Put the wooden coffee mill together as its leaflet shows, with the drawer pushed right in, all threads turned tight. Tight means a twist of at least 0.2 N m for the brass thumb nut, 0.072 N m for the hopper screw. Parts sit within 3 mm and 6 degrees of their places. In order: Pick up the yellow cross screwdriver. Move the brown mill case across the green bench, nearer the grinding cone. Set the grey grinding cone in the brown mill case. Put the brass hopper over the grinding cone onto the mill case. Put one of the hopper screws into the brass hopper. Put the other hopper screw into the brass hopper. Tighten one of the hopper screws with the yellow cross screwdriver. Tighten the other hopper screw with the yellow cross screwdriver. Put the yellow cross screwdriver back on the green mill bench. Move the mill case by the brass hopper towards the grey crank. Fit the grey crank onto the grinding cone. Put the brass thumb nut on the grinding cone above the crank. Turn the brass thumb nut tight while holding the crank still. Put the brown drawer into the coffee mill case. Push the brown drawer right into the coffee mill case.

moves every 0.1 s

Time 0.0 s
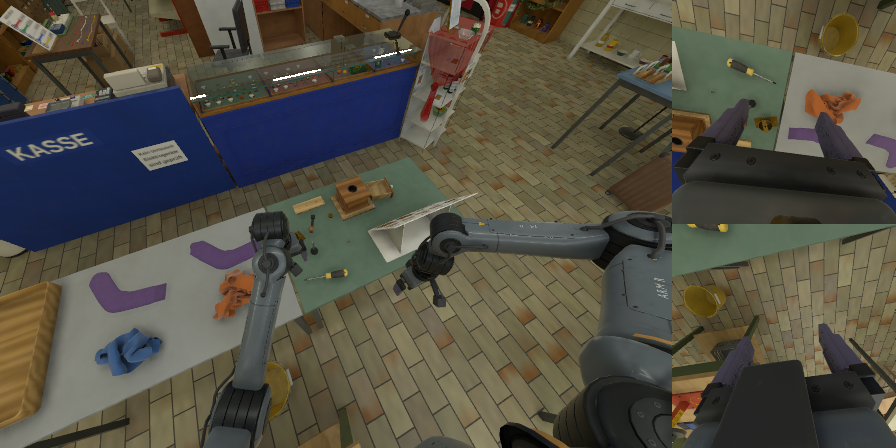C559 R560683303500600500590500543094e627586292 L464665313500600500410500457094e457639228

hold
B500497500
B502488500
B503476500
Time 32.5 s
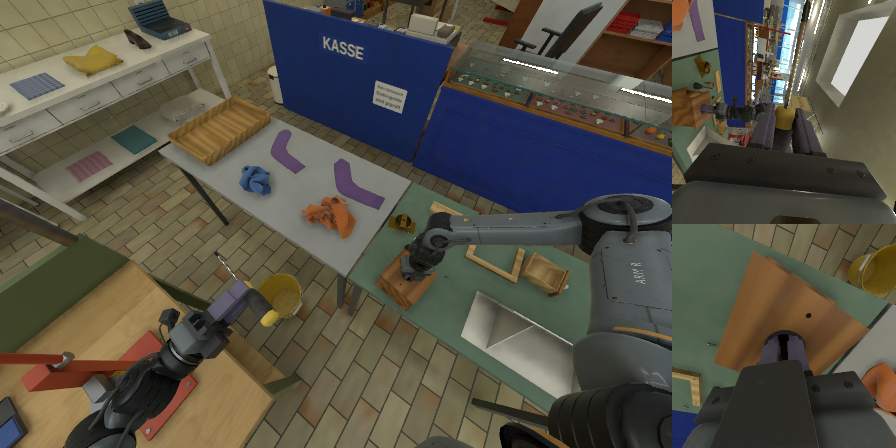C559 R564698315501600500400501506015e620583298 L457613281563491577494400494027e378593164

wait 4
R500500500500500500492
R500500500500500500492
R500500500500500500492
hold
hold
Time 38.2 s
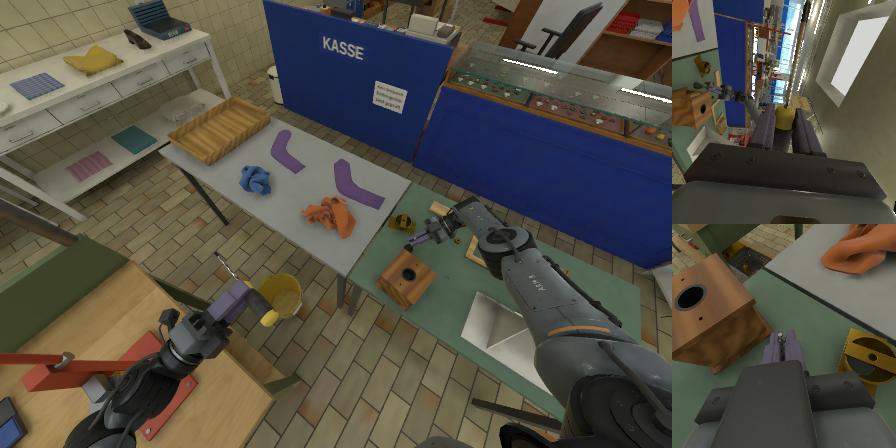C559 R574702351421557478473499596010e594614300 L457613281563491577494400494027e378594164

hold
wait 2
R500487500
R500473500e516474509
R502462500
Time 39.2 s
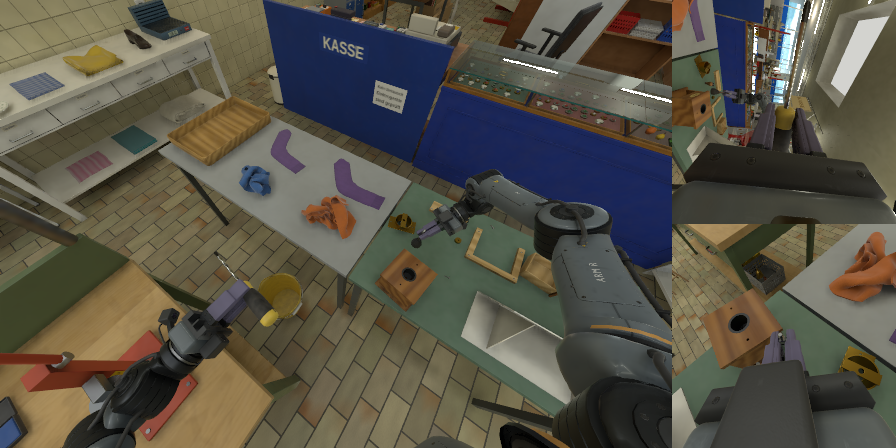C559 R574676344423556470464501593009e612592301 L457612281563491577494400493027e378593164

R481465458505480502500e535472483
R476481455505479502500e524479487
R476495456504481501500e513490491
R483503460500485499500
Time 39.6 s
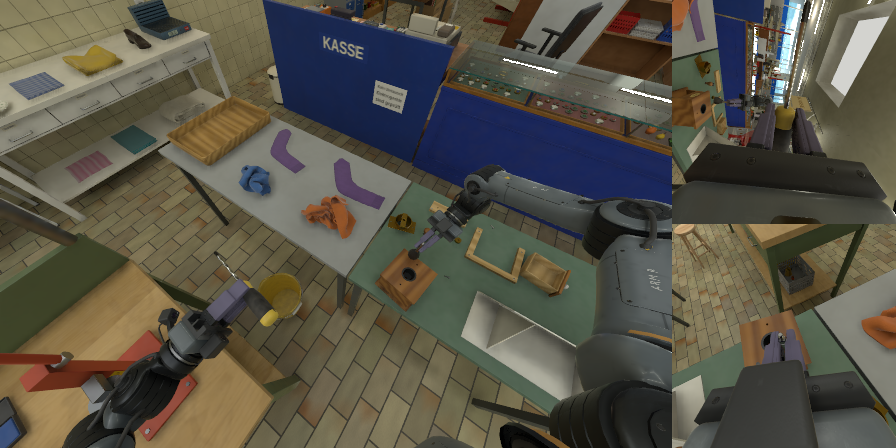C559 R565668325434558452438494578009e624583295 L457612281563491577494400494027e378593164

R491505467497489498500
R496504476496493498500
R499501484497496498500
R500500493
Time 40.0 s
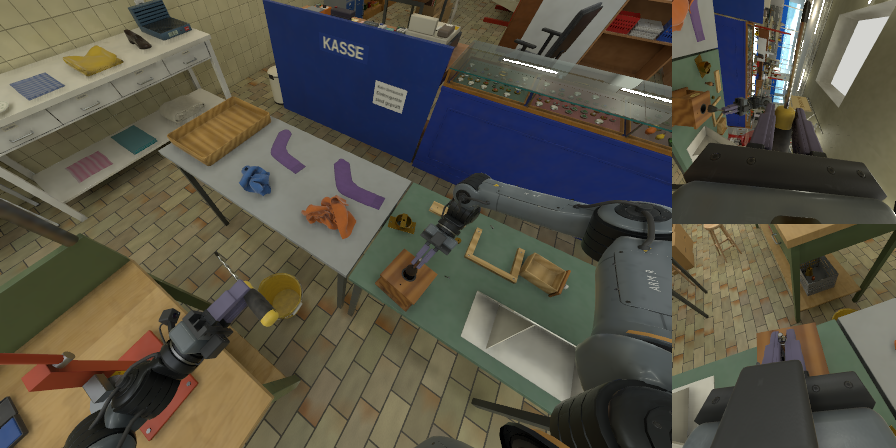C559 R563670314442558442429500571009e623584295 L457613281563491577494400494027e378594164

R500500498499499500500
hold
hold
hold
hold
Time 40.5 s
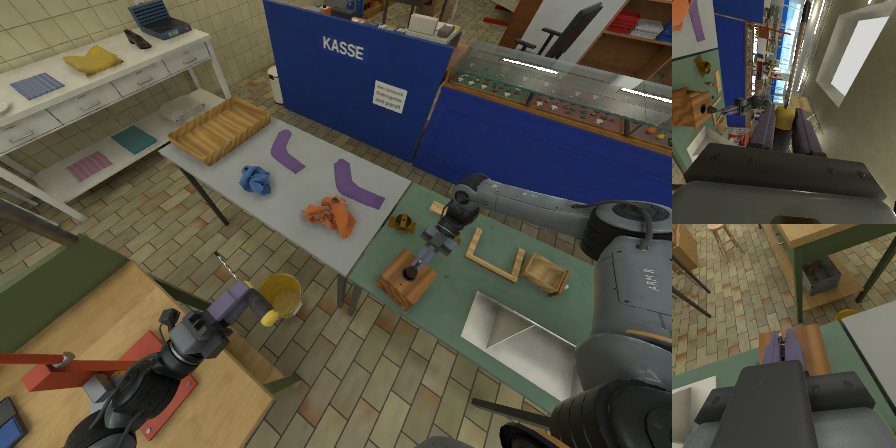C559 R563670313443557441429501570009e623584296 L457613281563491577494400494027e378594164

hold
hold
R499501500501500499500
R498503499503500498500
R498504499504500497500
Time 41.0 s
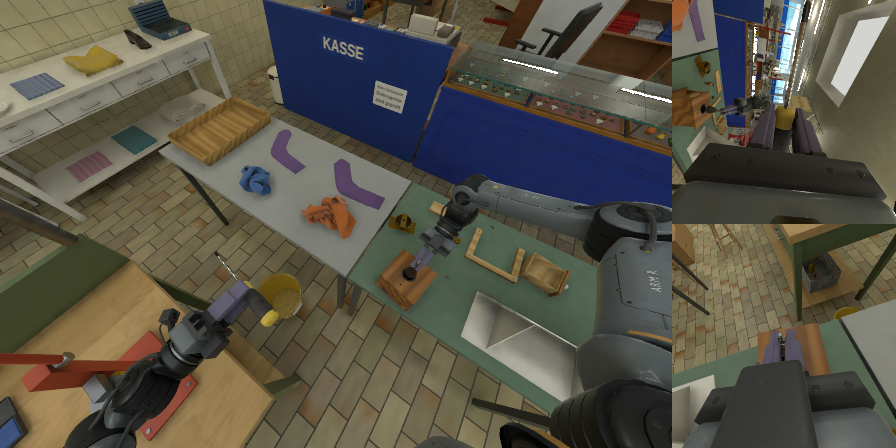C559 R562671313444560443428500570009e624584295 L457613281563491577494400494027e378594164

R499505499504500496500
R498505499505500496500
R498504499505500496500
R498504499504500496500
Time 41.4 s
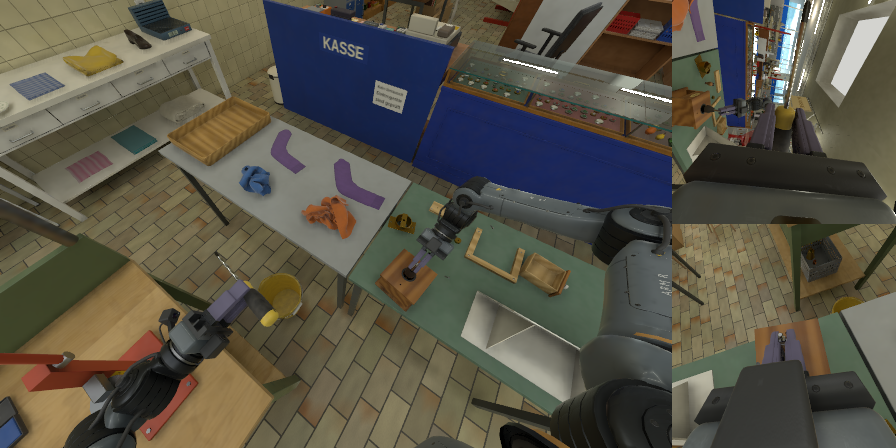C559 R561673312448568447428500570009e626583293 L457613281563491577494400494027e378594164

R498505499504500496500
R499505499
R500505499
R500504500
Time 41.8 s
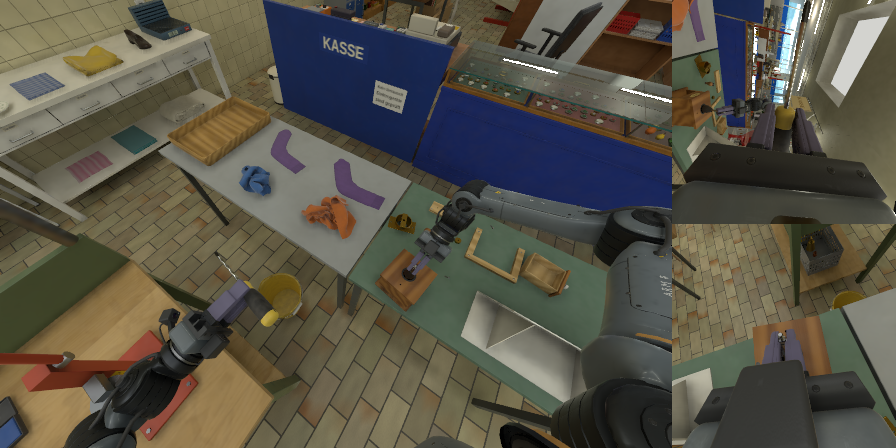C559 R561676312450570449428500570009e627583292 L457613281563491577494400494027e378594164

R498502499
hold
R500500500498500502500
R502500502496500504500
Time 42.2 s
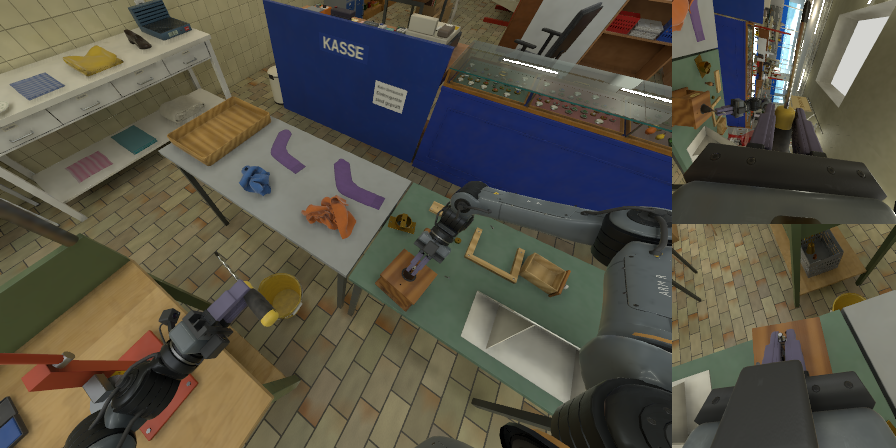C559 R560676312449569448428500570009e626584293 L457613281563491577494400494027e378594164

R503501503495500505500
R503501503495500505500
R502501502496500504500
R503501503496500504500
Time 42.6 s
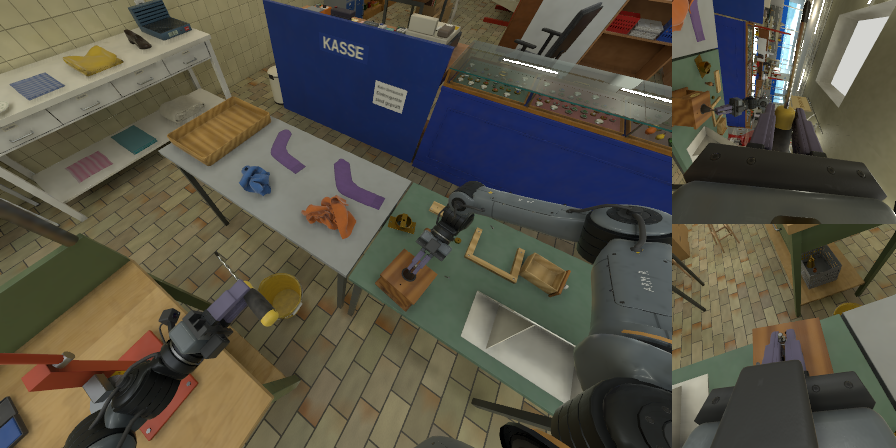C559 R562677313444561443429499570009e623586295 L457613281563491577494400494027e378594164

R503501503496500504500
R501503502
R500504501
R501505501
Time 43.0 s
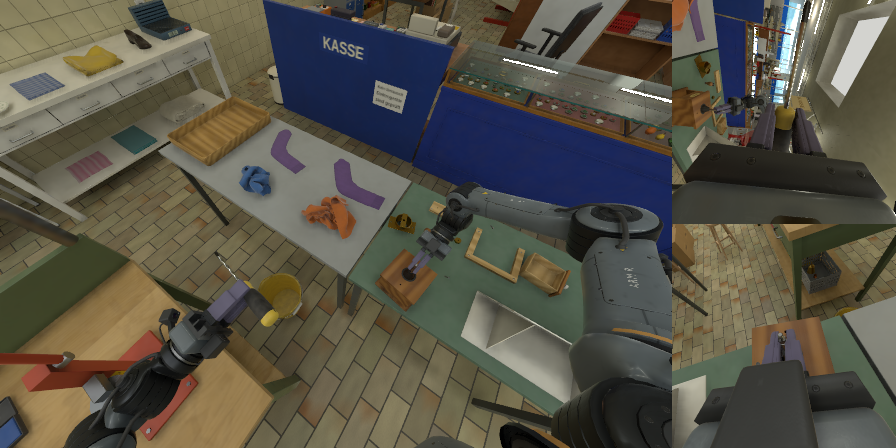C559 R562679314443558442429499570009e620588297 L457613281563491577494400494027e378594164

R501505501
R500505500
R500505500
R500505500
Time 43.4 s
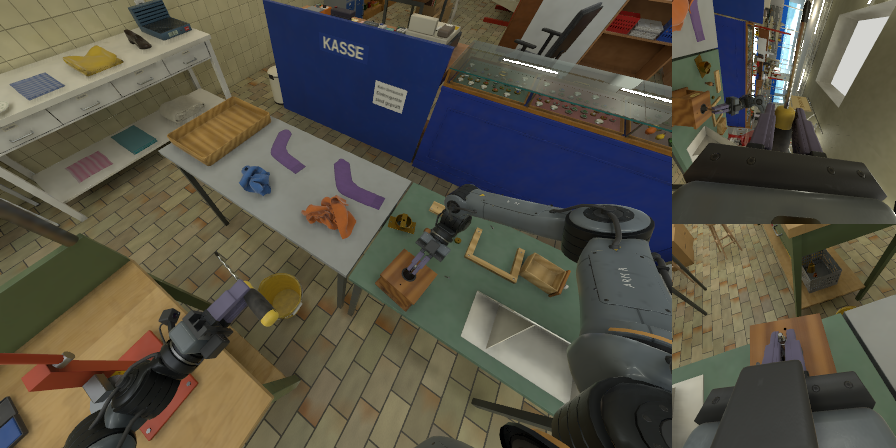C559 R562681314443558442429499570009e619589298 L457613281563491577494400494027e378594164

R500505500
R500505501
R500505501
R500505500
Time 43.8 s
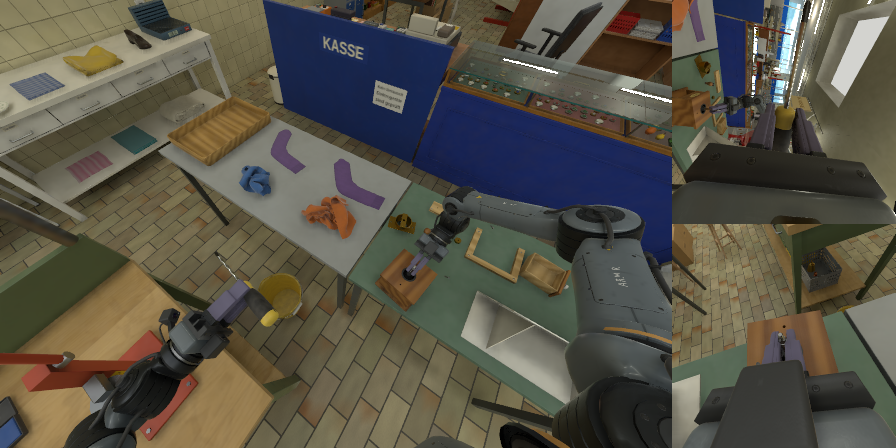C559 R562684314443558442429500570009e617591298 L457613281563491577494400494027e378594164

R500505500
R500505500
R500505501
R500505501
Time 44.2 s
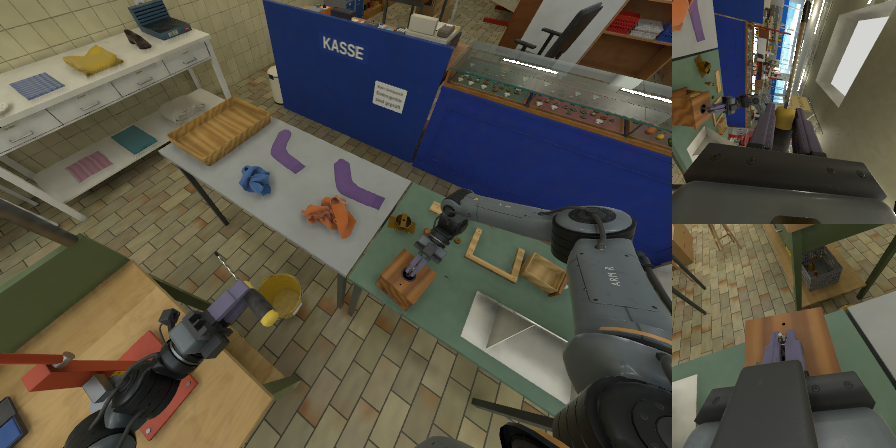C559 R562686314443558442429500570009e616592299 L457613281563491577494400494027e378594164

R500503501
R500501500
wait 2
R500500500500500500500
hold
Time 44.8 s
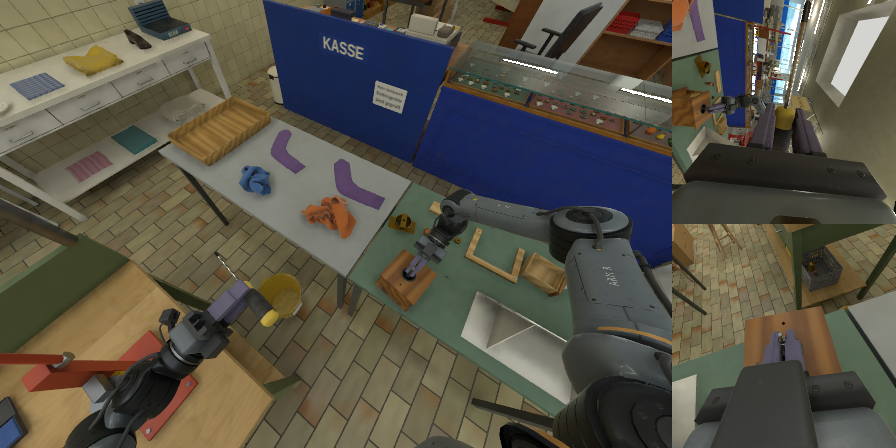C559 R562686314443557442429500570009e615592299 L457613281563491577494400494027e378594164

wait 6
R500500500500500500521
hold
hold
hold
hold
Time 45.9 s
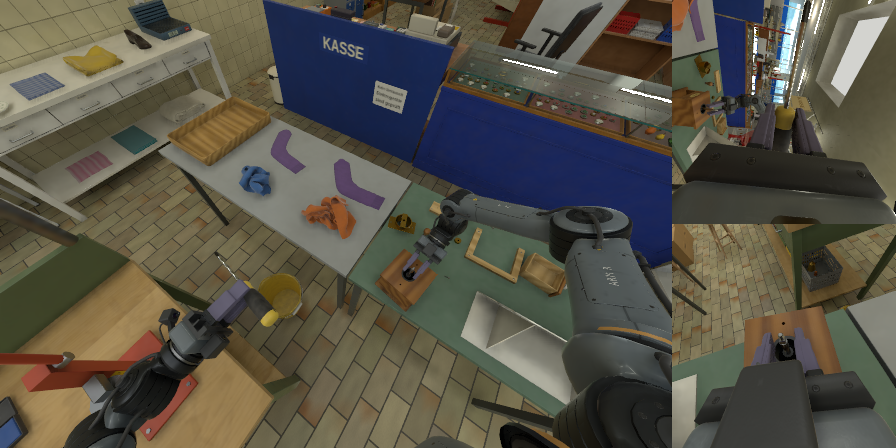C559 R562686314443557441429500570030e615592299 L457613281563491577494400494027e378594164

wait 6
R501500500
hold
hold
R505498506
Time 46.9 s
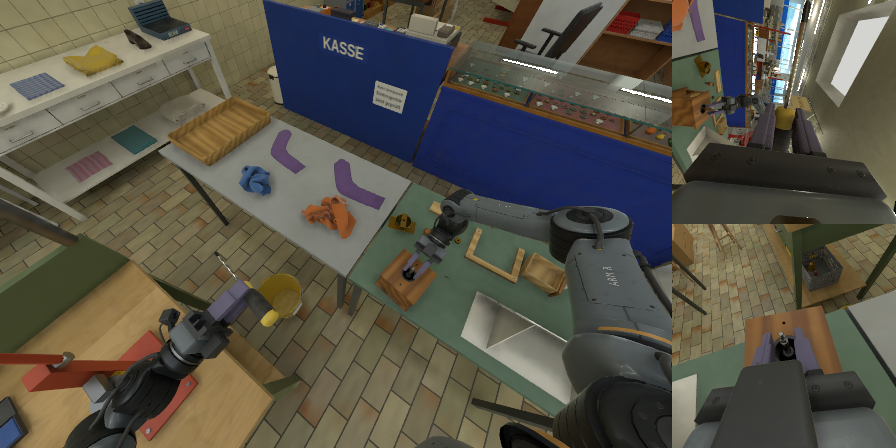C559 R563686314443557442429500570030e615592299 L457613281563491577494400494027e378594164

R510496513
R511494518501502499500
R510493523501506497500
R509492535501515494500
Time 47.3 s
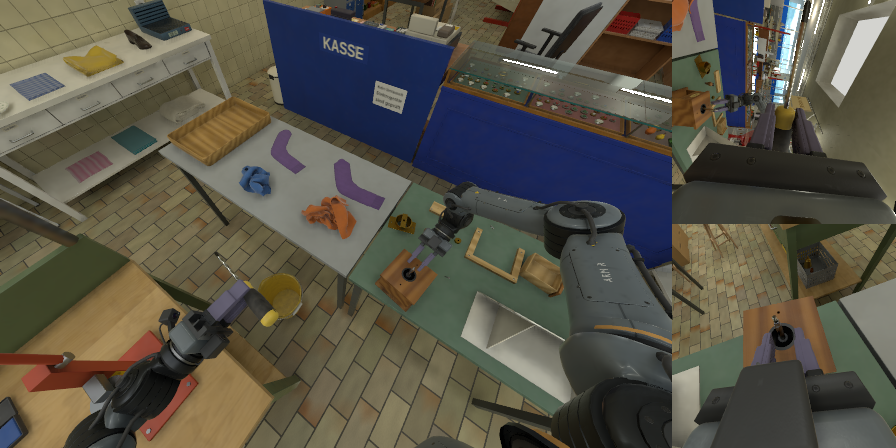C559 R567684321441559445432501573030e613591301 L457613281563491577494400494027e378594164

R506491548502523491500
R507491556503527489500
R508490560503529488500
R509489562503531488500
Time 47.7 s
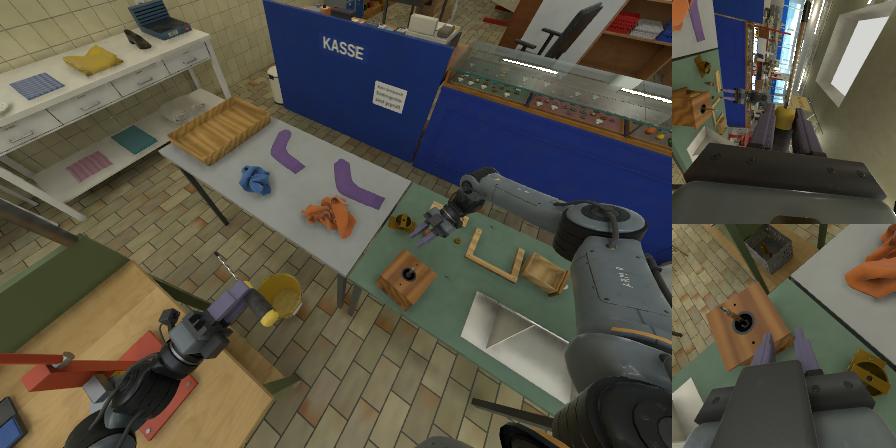C559 R570680345435571472466506594030e617590299 L457613281563491577494400494027e378594164

R509489561503531488500
R510489558503529488500
R509490554503526489500
R507492545503522491500
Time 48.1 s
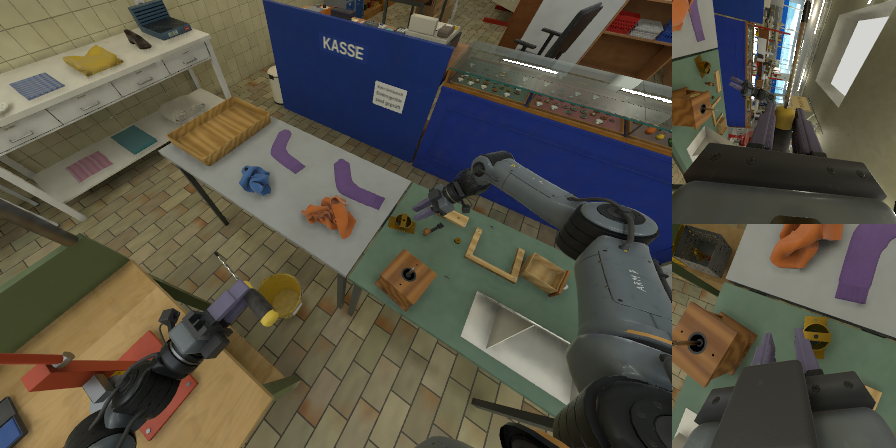C559 R574675371443582502510504599030e617589299 L457613281563491577494400493027e378594164

R506493535502518493500
R505495525502513495500
R503497516501508496500
R501499508
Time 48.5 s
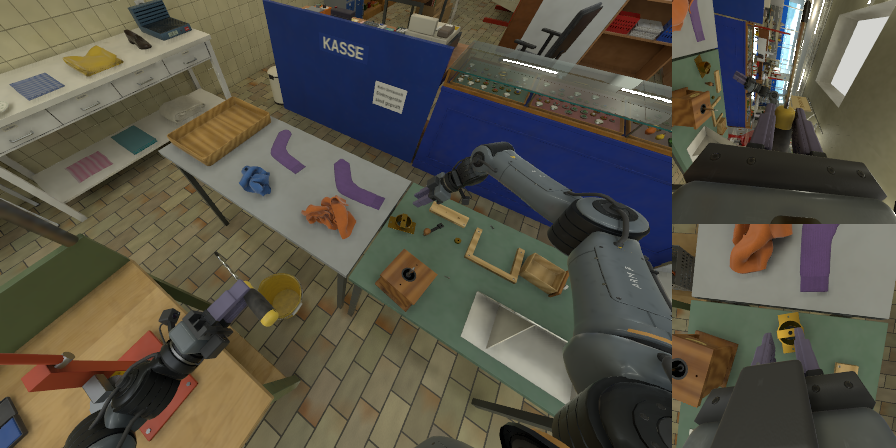C559 R576673382452586515530500595030e615588301 L457613281563491577494400494027e378594164

hold
hold
hold
hold
L500500500
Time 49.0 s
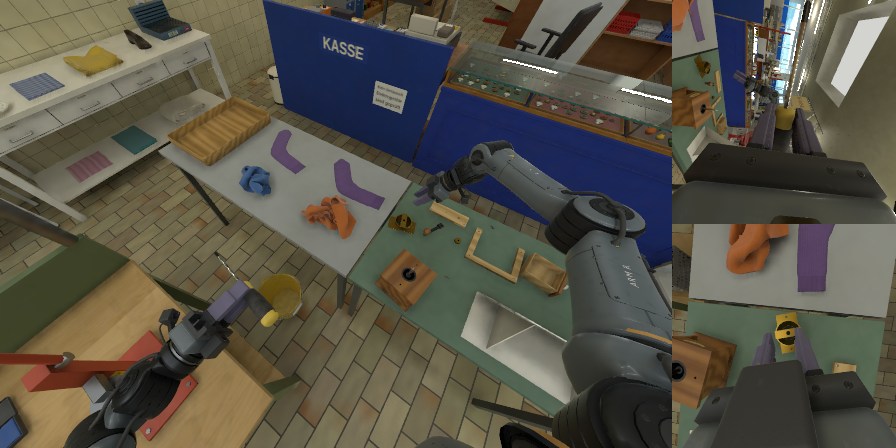C559 R576673383452586515531500595030e614588301 L457613281563491577494400494027e378594164

R500504500e503502499 L500504500e500504500
R500512500e503509499 L500511500e500511499
R500519500500501500500e501519499 L500518500e500519500
R500523500e500523499 L500524500e501523500
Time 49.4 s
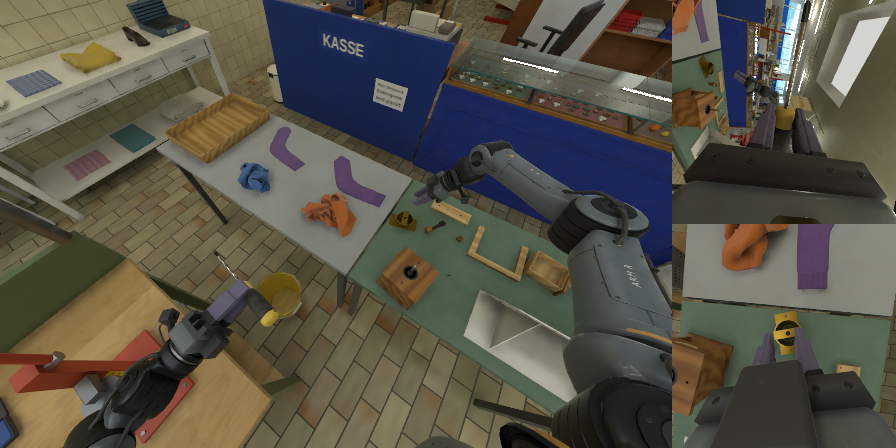C559 R576673383452586516531500595030e615588301 L457612281563492577494400494027e378593164

R500526500e498524500 L500527500e501524500
R500524500e498522500 L500524500e500522500
R500520500e500520500 L500520500e500519500
R500519500e501519500 L500518500e500519500
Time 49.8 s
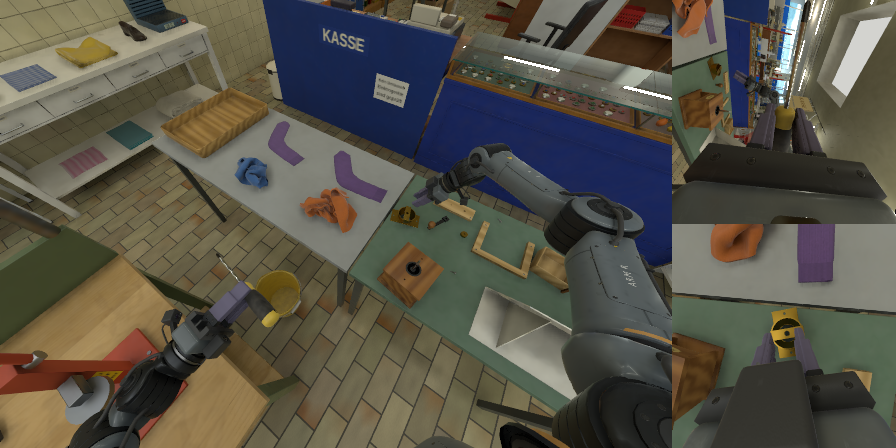C559 R576675383452586516531500595030e614589301 L457615281563491577494400494027e378594164

R500519500e501519500 L500518500e500520500
R500519500e500520500 L500519500e500520500
R500516500e501518500 L500516500e500518500
R500510500e502513499 L500510500e499513499
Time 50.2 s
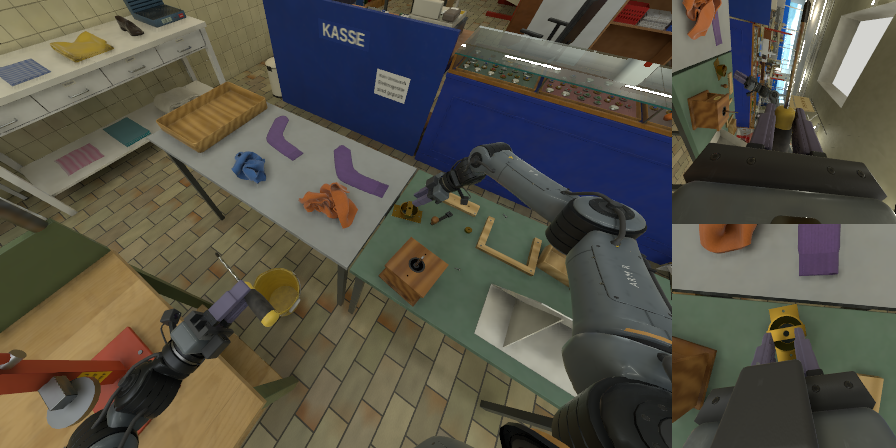C559 R576674383452586516531500595030e614588301 L457614281563491577494400493027e378594164

hold
hold
hold
hold
hold
